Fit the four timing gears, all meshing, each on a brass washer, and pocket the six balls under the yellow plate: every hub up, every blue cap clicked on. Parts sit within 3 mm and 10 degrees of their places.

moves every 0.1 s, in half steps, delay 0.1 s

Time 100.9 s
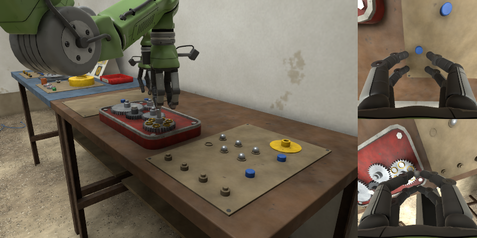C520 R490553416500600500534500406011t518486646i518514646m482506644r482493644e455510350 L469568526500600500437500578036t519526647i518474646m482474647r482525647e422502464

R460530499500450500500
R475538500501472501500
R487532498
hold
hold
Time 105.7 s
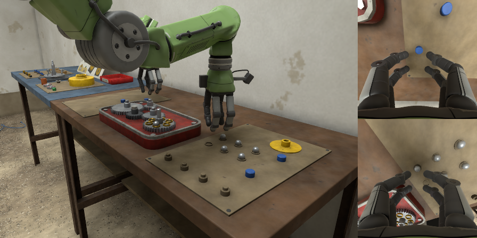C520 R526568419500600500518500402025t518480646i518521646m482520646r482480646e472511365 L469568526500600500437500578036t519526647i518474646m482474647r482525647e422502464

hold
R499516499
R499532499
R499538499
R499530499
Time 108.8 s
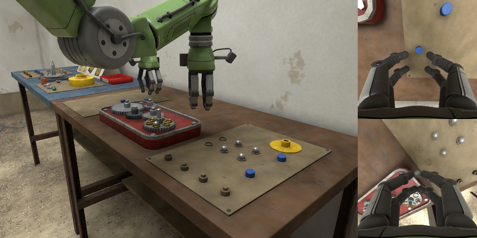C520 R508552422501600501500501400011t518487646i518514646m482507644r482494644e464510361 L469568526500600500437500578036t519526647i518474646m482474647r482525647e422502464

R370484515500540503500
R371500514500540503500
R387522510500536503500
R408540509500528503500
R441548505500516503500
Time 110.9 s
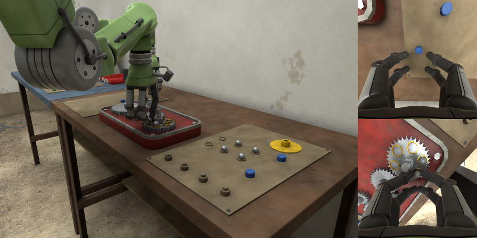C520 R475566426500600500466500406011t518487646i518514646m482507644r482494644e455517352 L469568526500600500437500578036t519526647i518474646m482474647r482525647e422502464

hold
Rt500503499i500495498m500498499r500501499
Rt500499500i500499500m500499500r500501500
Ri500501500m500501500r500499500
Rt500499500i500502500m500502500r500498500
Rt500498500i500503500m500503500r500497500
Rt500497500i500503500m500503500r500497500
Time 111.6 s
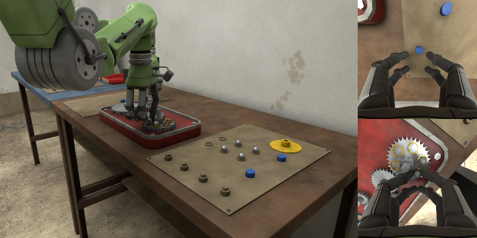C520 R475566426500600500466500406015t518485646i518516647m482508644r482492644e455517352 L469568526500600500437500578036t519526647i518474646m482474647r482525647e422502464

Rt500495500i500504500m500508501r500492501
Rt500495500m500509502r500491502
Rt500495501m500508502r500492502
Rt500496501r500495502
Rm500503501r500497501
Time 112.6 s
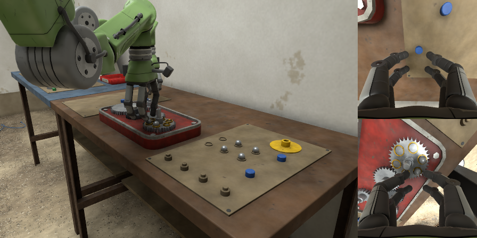C520 R476560425500600500466500406027t518478647i518520647m482520647r482480646e455516353 L469568526500600500437500578036t519526647i518474646m482474647r482525647e422502464

R545432489500510500500t500502500
R574452484500518500500e515470516 Le501500501
R596482479499526499500e521478516
R609508475499530499500e527492519
R613528476500530500500e529502519
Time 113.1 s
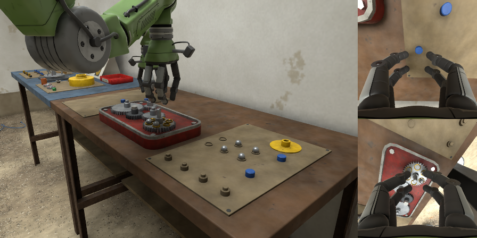C520 R495551422500600500450500413025t518480647i518520647m482520647r482480646e459511357 L469568526500600500437500578036t519526647i518474646m482474647r482525647e422502464

R612542475500530500500e534510520 Le501500501
R612546475500530497500
R609548475500530497500
R605546476500528497500
R596544479500526497500
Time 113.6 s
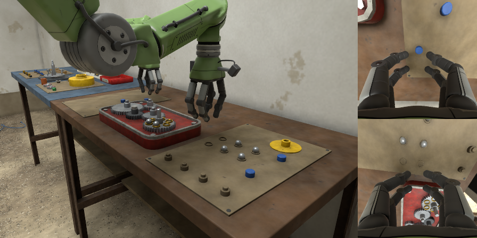C520 R523563416499600500430499429025t518480647i518520647m482520647r482480646e470512362 L469568526500600500437500578036t519526647i518474646m482474647r482525647e422502464

R578534483500522497500
R555524488500514497500
R534514492500508497500
hold
hold
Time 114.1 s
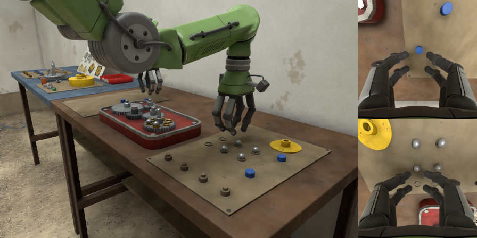C520 R537569413499600499422499437025t518480647i518520647m482520647r482480646e477512365 L469568526500600500437500578036t519526647i518474646m482474647r482525647e422502464

R499498499501500499500
hold
R499500499
hold
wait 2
R499514499
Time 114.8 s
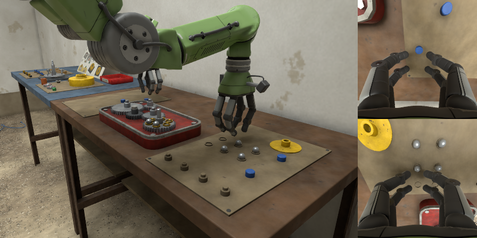C520 R536569413500600500422500438025t518480647i518520647m482520647r482480646e477512364 L469568526500600500437500578036t519526647i518474646m482474647r482525647e422502464

R499530499
R500536497
R499530499
R499520499
R499510499
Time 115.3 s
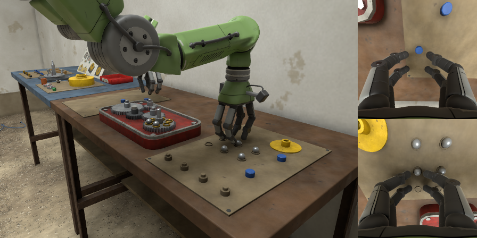C520 R537575413500600500422500438025t518480647i518520647m482520647r482480646e477513364 L469568526500600500437500578036t519526647i518474646m482474647r482525647e422502464

R500504497
hold
hold
Rt500504500i500497500m500497500r500503500
Rt500506500i500495500m500495500r500505500
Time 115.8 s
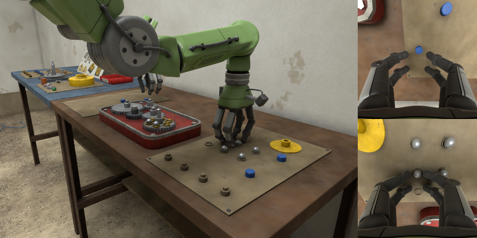C520 R537577413500600500422500438025t518480647i518520647m482520647r482480646e476513364 L469568526500600500437500578036t519526647i518474646m482474647r482525647e422502464

Rt500506500
Rt500506500i500495500m500495500r500505500
Ri500495500m500495500r500505500
Rt500503499i500497499m500497499r500502499
Rt500505497i500492496m500494497r500506497
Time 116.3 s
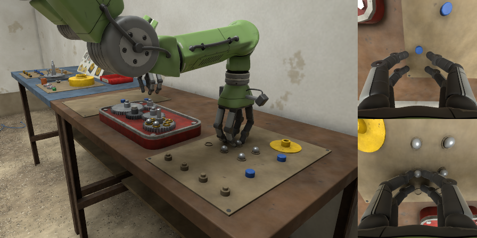C520 R537577413500600500422500438013t518486648i518516647m482513647r482487647e476513364 L469568526500600500437500578036t519526647i518474646m482474647r482525647e422502464

Rt500507496i500489495m500493496r500507496
Ri500490496
Rt500508497i500490497m500496499r500504499
hold
hold
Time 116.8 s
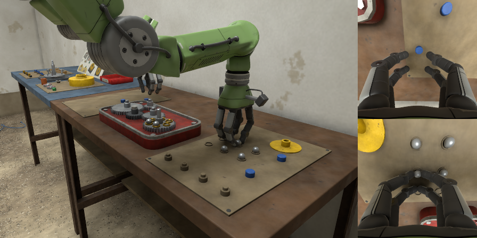C520 R537577413500600500422500438011t518487646i518515646m482507643r482493643e476513364 L469568526500600500437500578036t519526647i518474646m482474647r482525647e422502464

hold
R494482500
R486466503
R463450514500508500500
R435446525500518500500
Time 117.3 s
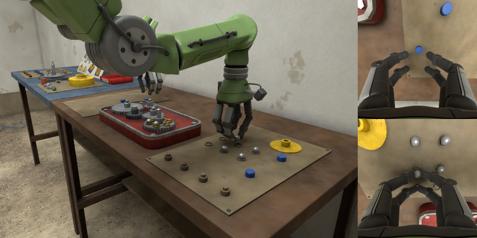C520 R533571414500600500421500439011t518487646i518515647m482507644r482493644e475513364 L469568526500600500437500578036t519526647i518474646m482474647r482525647e422502464

R413442534500524500500
R402444537500528500500
R398446538500530503500
R396448540500530503500
R396450540500530503500
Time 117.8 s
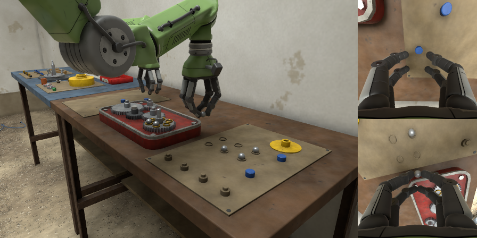C520 R509557424501600500408501460011t518487646i518515647m482507644r482493644e465513363 L469568526500600500437500578036t519526647i518474646m482474647r482525647e422502464

R395456541500530503500
R395470541500530503500
R399486540500530503500
R418516530500524503500
R442540520500516503500
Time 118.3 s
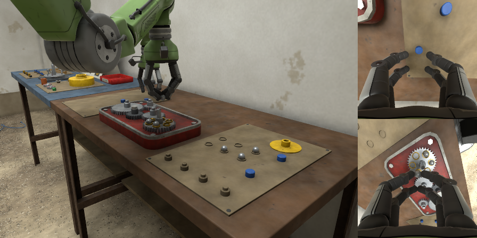C520 R486551433501600500402501482011t518488646i518515647m482507644r482493644e461512364 L469568526500600500437500578036t519526647i518474646m482474647r482525647e422502464

R469548511
R486540503t500507498i500489496
R496522499
hold
R499500499501500499500
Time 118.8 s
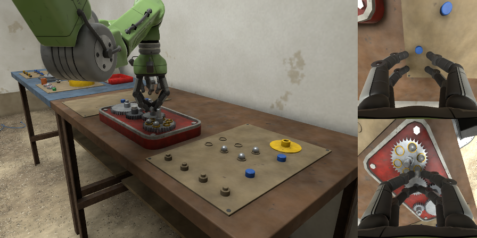C520 R480560436500600500401500487011t518487647i518515647m482507644r482493644e459516364 L469568526500600500437500578036t519526647i518474646m482474647r482525647e422502464

hold
hold
hold
R501508499
R500516497
R500520497
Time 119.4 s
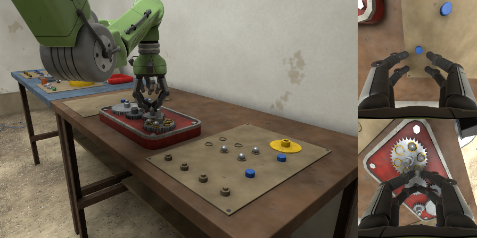C520 R480561436500600500401500487011t518487647i518515647m482507644r482493644e458516364 L469568526500600500437500578036t519526647i518474646m482474647r482525647e422502464

R500518497
R500514497
R500510497
R500506497
hold
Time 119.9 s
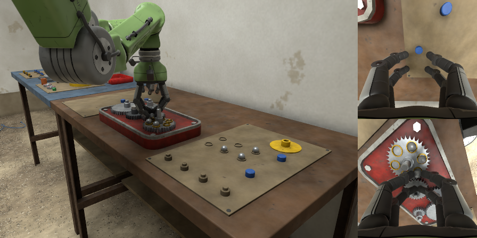C520 R480565436500600500401500487011t518487647i518515647m482507644r482493644e458517363 L469568526500600500437500578036t519526647i518474646m482474647r482525647e422502464

hold
hold
Rt500503499i500494498m500499500r500501500
Rt500501500i500499500m500499500r500501500
Rt500499500i500501500m500501500r500499500
Rt500499500i500502500m500502500r500498500
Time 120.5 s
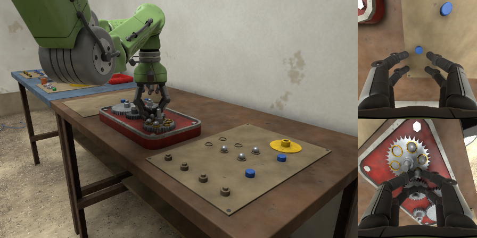C520 R480566436500600500401500487013t518487647i518516647m482507644r482492644e458517363 L469568526500600500437500578036t519526647i518474646m482474647r482525647e422502464

Rt500498500i500502500m500503500r500497500
Rt500497500i500503500m500503500r500497500
Rt500493499i500505499m500508501r500492501
Rt500492500i500503500m500509502r500492502
Rt500493500m500508502r500492502
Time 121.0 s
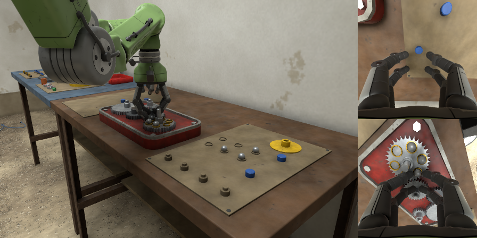C520 R480565436500600500401500487019t518484647i518519647m482511644r482488644e458517363 L469568526500600500437500578036t519526647i518474646m482474647r482525647e422502464

Rt500499500m500505501
Rm500503501r500497501
hold
R499488499t500501500
R500470497m500501500r500499500
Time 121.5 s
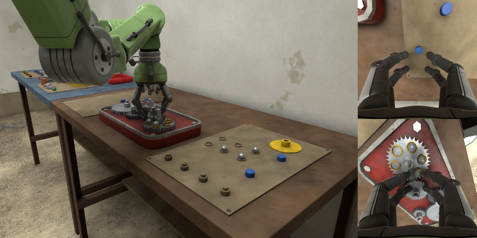C520 R480565436500600500401500487026t518479647i518521647m482520647r482480647e458517363 L469568526500600500437500578036t519526647i518474646m482474647r482525647e422502464

R509448494500502500500
R523430486500504500500
R546432475500508500500
R571450464499514501500
R593478455499520501500e521476496 Le501500501
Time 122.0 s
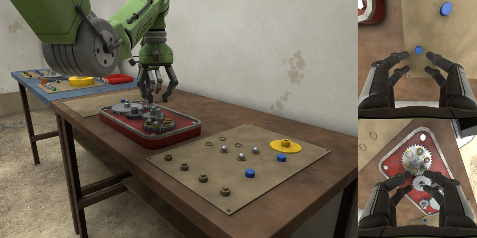C520 R489551432500600501400500493026t518479647i518521647m482520647r482480647e461513364 L469568526500600500437500578036t519526647i518474646m482474647r482525647e422502464

R604500449500522500500
R607518446499522499500
R608528448499524499500
R607536446499524499500
R605538448500522497500
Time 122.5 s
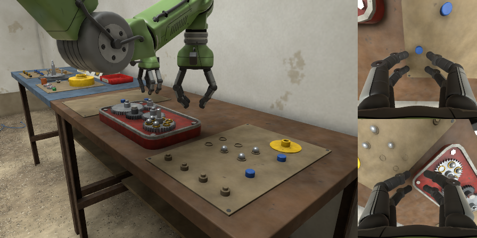C520 R513554420499600500401499511026t518479647i518521647m482520647r482479647e466512362 L469568526500600500437500578036t519526647i518474646m482474647r482525647e422502464

R604540449500522497500
R604540449500522497500
R600538450500522497500
R591534456500520497500
R574528464500516497500
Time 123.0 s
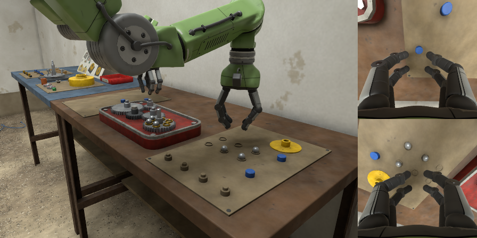C520 R542565407499600500405499532026t518479647i518521647m482520647r482479647e479512363 L469568526500600500437500578036t519526647i518474646m482474647r482525647e422503464

R553520474500510497500
R531512483500506497500
hold
hold
R499498499
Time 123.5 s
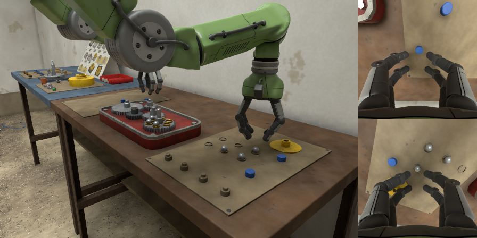C520 R550568403500600500407500536026t518479647i518521647m482520647r482479647e483511363 L469568526500600500437500578036t519526647i518474646m482474647r482525647e422503464

hold
hold
R499516499
R500532500
R499536499
R499528499
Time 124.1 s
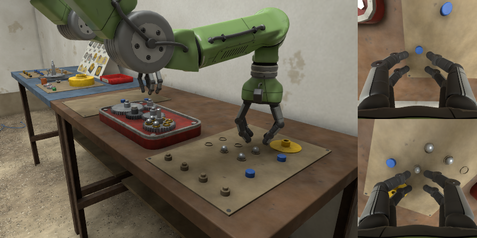C520 R550572403500600500407500536026t518479647i518521647m482520647r482479647e483511363 L469568526500600500437500578036t519526647i518474646m482474647r482525647e422503464

R499520499
R499512499
R499506499
hold
hold
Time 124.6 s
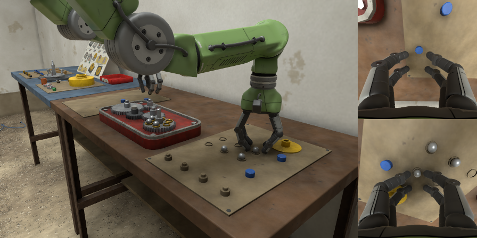C520 R550577403500600500407500536025t518479647i518521647m482520647r482479647e483512363 L469568526500600500437500578036t519526647i518474646m482474647r482525647e422503464

Rt500503500i500497500m500497500r500503500
Rt500505500i500494500m500495500r500505500
Rt500505500m500495500
Rt500505500i500494500m500495500r500505500
Rt500505500i500494500m500495500r500505500
Rt500501499i500497499m500498499r500502499
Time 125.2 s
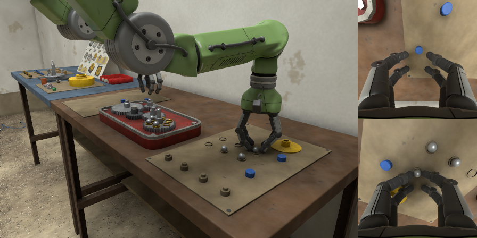C520 R550577403500600500407500536014t518485647i518516647m482515647r482485647e483512363 L469568526500600500437500578036t519526647i518474646m482474647r482525647e422502464

Rt500504498i500492497m500495498r500505498
Rt500506497i500489495m500492496r500508496
Ri500490496r500507497
Rt500507497m500495498r500505498
Rt500507498
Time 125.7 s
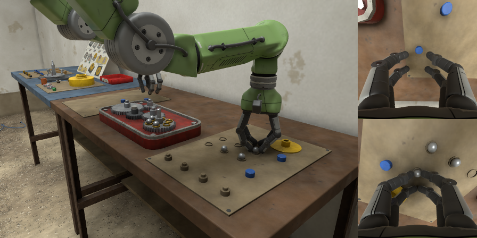C520 R550577403500600500407500536011t518486646i518514646m482507643r482493643e483512363 L469568526500600500437500578036t519526647i518474646m482474647r482525647e422503464

hold
Rt500506498
R499496499
R496480501
R489462505
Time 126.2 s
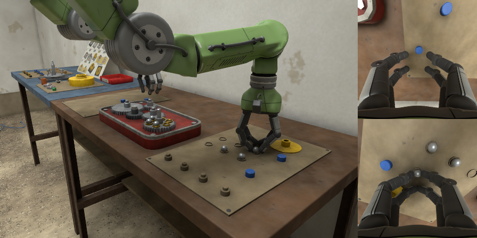C520 R550577403500600500407500536011t518487646i518514646m482507643r482493643e483512363 L469568526500600500437500578036t519526647i518474646m482474647r482525647e422503464

R460448519500508500500
R432444536500516500500
R405454551500522500500
R392468561500526503500
R385482565500530503500
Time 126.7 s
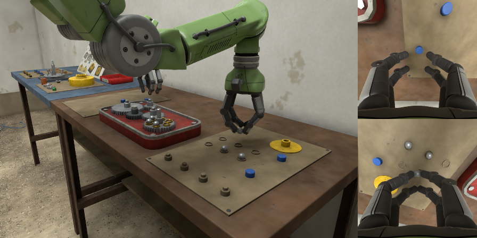C520 R538565410501600500411501545011t518487646i518514646m482507643r482493643e476513363 L469568526500600500437500578036t519526647i518474646m482474647r482525647e422503464

R385488565500530503500
R383490563500530503500
R383488563501528501500
R389490561501528501500
R400492555501524501500
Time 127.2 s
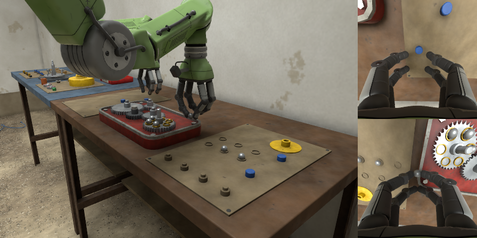C520 R509561427501600500425501566011t518487646i518514646m482507643r482493643e466515364 L469568526500600500437500578036t519526647i518474646m482474647r482525647e422502464

R423492541500518503500
R447494526500512503500
R473496512
hold
R499500499
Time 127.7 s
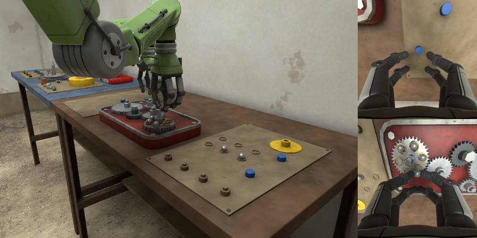C520 R491560437500600499435501576011t518487646i518514646m482507643r482493643e462515367 L469568526500600500437500578036t519526647i518474646m482474647r482525647e422502464

hold
hold
hold
R499506499
R499516499
R500520497
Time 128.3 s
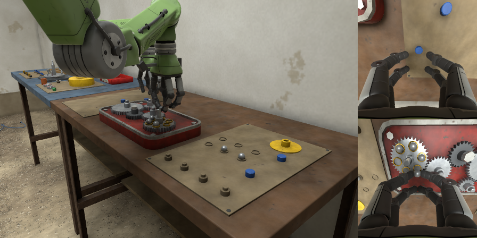C520 R491561437500600500435500576011t518487646i518514646m482507643r482493643e462515367 L469568526500600500437500578036t519526647i518474646m482474647r482525647e422502464

R500520497
R500516497
R499510496
R500504497
hold
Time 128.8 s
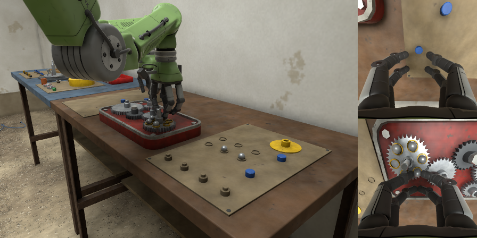C520 R491565437500600500435500576011t518487646i518514646m482507643r482493643e462516366 L469568526500600500437500578036t519526647i518474646m482474647r482525647e422502464

hold
hold
Rt500504499i500495499m500499500r500501500
Rt500501500i500499500m500499500r500501500
Rt500499500i500501500m500501500r500499500
Rt500498500i500501500m500502500r500498500
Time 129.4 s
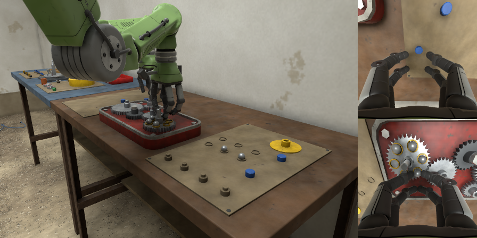C520 R491566437500600500435500576013t518486647i518515647m482507644r482493644e462516366 L469568526500600500437500578036t519526647i518474646m482474647r482525647e422502464

Rt500498500i500502500m500503500r500497500
Rt500497500i500503500m500503500r500497500
Rt500495499i500504499m500508501r500493501
Rt500495500i500503500m500509502r500492502
Rm500508502r500492502
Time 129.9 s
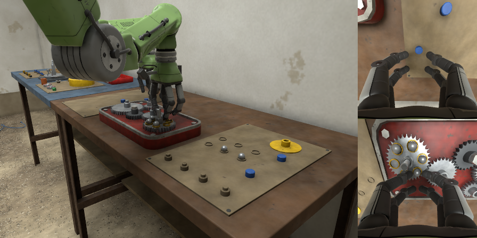C520 R491566437500600500435500576020t518482646i518518647m482511644r482489644e462516366 L469568526500600500437500578036t519526647i518474646m482474647r482525647e422502464

Rm500505502
Ri500501500m500503501r500497501
Rr500498501
R500488497
R503470494
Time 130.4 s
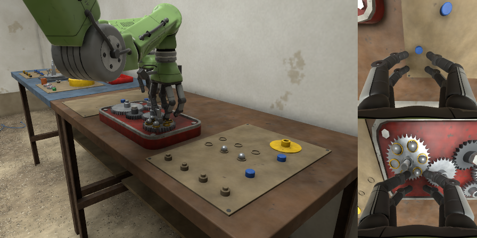C520 R491566437500600500435500576025t518479647i518520647m482520646r482481646e462516366 L469568526500600500437500578036t519526647i518474646m482474647r482525647e422502464

R522462479500504500500m500501500
R547468454500510500500
R573484432500514500500
R589500416500518500500
R597510411500522500500
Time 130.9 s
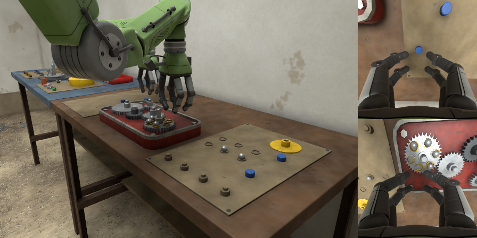C520 R500559429500600500440500580025t518479647i518520647m482521646r482480647e463515363 L469568526500600500437500578036t519526647i518474646m482474647r482525647e422502464

R600514408499522499500
R600516408499522499500
R599516409499522499500
R596516412499522499500
R590518418499520499500
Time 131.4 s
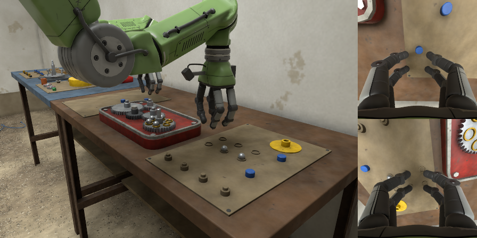C520 R528563404499600501458499591025t518479647i518520647m482521646r482480647e469516357 L469568526500600500437500578036t519526647i518474646m482474647r482525647e422502464

R573522435499516499500
R547526457
R524524476499504499500
hold
hold
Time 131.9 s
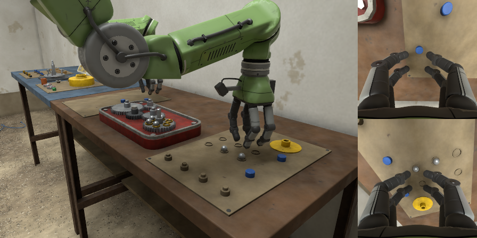C520 R542569392499600500467499594025t518479647i518520647m482521646r482480647e474516356 L469568526500600500437500578036t519526647i518474646m482474647r482525647e422503464

hold
hold
hold
R501516499
R501532499
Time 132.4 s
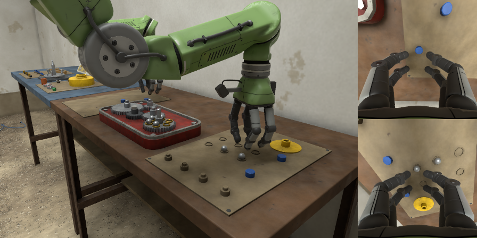C520 R541568392500600500467500594025t518479647i518520647m482521646r482480647e474516356 L469568526500600500437500578036t519526647i518474646m482474647r482525647e422502464

R499536499
R499530499
R499520499
R499512499
hold
